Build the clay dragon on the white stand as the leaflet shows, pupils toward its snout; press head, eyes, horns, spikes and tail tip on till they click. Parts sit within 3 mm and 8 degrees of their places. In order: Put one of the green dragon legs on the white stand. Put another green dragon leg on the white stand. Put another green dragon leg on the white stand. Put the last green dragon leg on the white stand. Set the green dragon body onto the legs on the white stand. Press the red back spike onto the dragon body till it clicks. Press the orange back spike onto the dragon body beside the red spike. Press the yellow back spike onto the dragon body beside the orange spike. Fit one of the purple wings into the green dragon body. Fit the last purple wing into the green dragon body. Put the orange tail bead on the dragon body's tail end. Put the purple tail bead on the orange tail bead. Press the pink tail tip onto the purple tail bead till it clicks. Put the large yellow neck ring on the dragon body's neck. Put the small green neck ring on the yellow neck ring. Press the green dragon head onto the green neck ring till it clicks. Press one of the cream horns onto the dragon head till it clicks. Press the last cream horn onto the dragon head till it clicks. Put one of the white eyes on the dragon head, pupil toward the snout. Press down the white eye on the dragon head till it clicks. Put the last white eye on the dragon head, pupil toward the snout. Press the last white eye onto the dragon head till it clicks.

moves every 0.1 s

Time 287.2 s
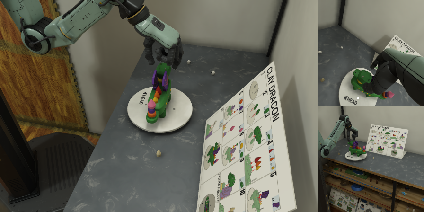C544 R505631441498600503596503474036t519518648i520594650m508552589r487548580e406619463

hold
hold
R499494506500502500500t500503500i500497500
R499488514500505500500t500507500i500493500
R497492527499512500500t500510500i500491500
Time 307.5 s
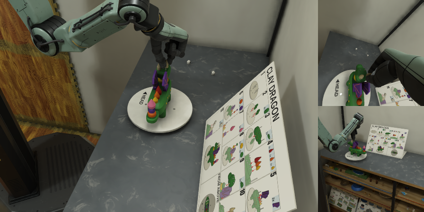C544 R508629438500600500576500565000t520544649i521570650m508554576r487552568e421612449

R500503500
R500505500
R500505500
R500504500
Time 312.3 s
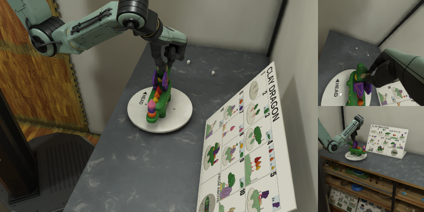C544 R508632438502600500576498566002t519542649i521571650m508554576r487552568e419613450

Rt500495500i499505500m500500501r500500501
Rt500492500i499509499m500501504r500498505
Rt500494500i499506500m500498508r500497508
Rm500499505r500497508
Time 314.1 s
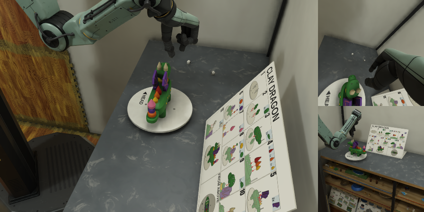C544 R518623448501600500575499566012t519534649i520579650m508552590r487548579e427608451

R537518535
R535522534
R534524533
R535525533500501499500
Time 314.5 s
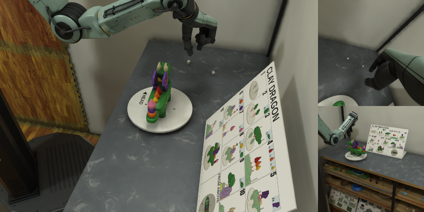C544 R534633463500600500575499566012t519534649i520579650m508552590r487548579e435605457

R535527533
R534528532
R533529531
R530530528
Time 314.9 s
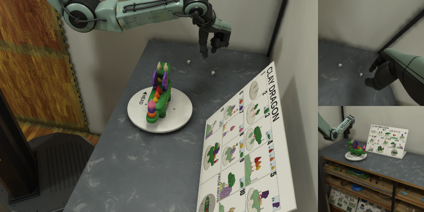C544 R550645477500600500576500565012t519534649i520579650m508552590r487548579e444599462

R524530523
R515527514
R508520507
R503510502
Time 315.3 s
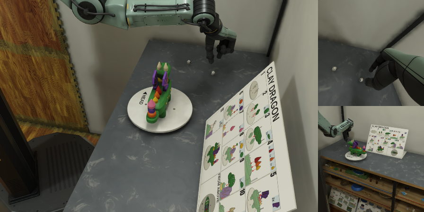C544 R556655482500600500576499565012t519534649i520579650m508552590r487548579e450594465

hold
R499500499500500500500
hold
hold
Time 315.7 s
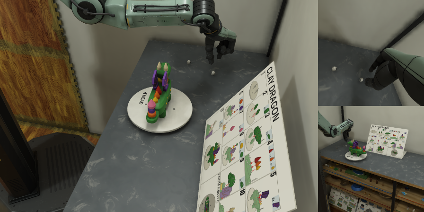C544 R556655482501600500576499565012t519534649i520579650m508552590r487548579e450594465

R500507500
R500513500500501500500
R500518500
R501521500501501499500
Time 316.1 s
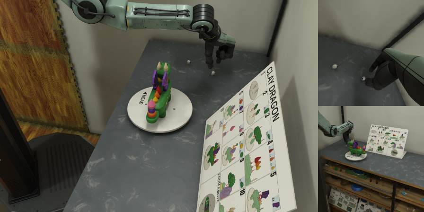C544 R556662482500600501577499564012t519534649i520579650m508552590r487548579e451593465

R501521500
R500519499
R500514499
R500510500
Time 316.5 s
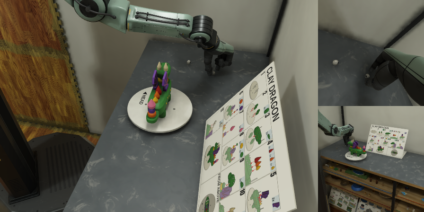C544 R556669482501600501577498564012t519534649i520579650m508552590r487548579e452591465

R500507501
R499505501
R500502500
hold
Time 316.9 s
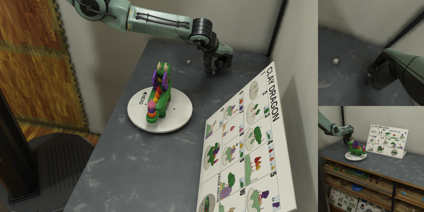C544 R556671482501600501577498564012t519534649i520579650m508552590r487548579e453591465

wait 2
Rt500504500i500496500
R499499499t500505500i500495500
Rt500505500i501494500
Rt500505500i501494500
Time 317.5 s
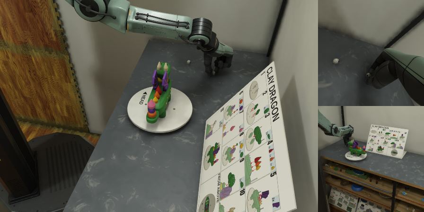C544 R556671482501600501577498564006t519538649i521574650m508552590r487548579e453591465

Rt500504500i501494500
Rt500505500i500494500
Rt500502499i500497499m500500499
R500499500t501505498i501495498m500500496r500500497
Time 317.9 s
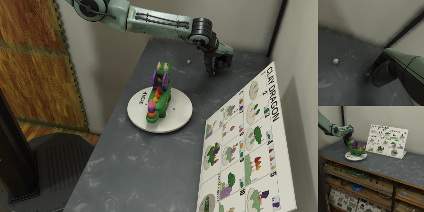C544 R556671482501600501577498564001t519541649i521570651m507552590r487548579e453591465

R500497500r500500496
R500492500500501500500t501508498i501494498m501500496
R499481500500502500500m501500496r500500497
R498470499500504500500m500500496r500500497
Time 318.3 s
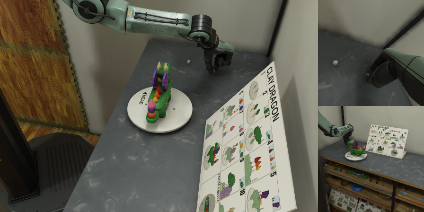C544 R556666482501600501578498563000t520542649i522569650m508553584r487548575e450594465

R494465495500505500500
R490465492500504501500t500506499m500500497r500501498
R487467489500507501500
R484473486500513501500
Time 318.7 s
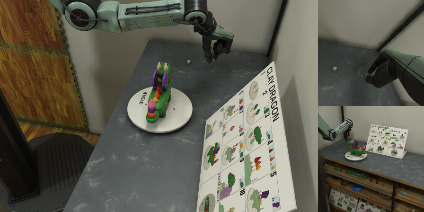C544 R552651479502600501583498556000t519541649i522569650m508553580r487549572e443600465

R481477485500519501500
R479479483500525501500
R476481481500532501500
R471482477499535501500
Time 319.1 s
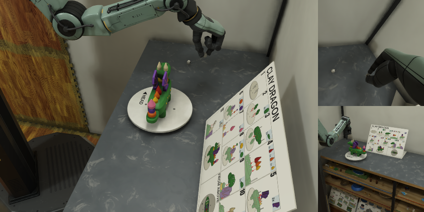C544 R542641471502600501598498521000t519541649i522569650m508553580r487549572e431609467

R466482472499536501500r500501499
R464483470500537501500
R464484470499537501500
R467486474499537501500
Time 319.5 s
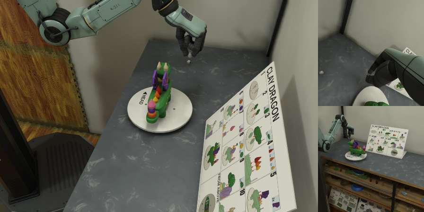C544 R526633459502600501594498465000t519541649i522569650m508553580r487550571e419615469

R472488478499537502500
R475490479499534502500t502507498
R475492479499529501500
R477496481499523501500
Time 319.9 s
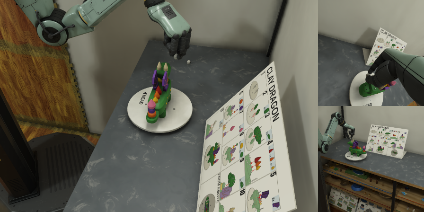C544 R514629449503600500565498424000t520542649i522569650m508553580r487550571e416616471

R481501485499517502500
R489502491500510502500
R497502496
hold
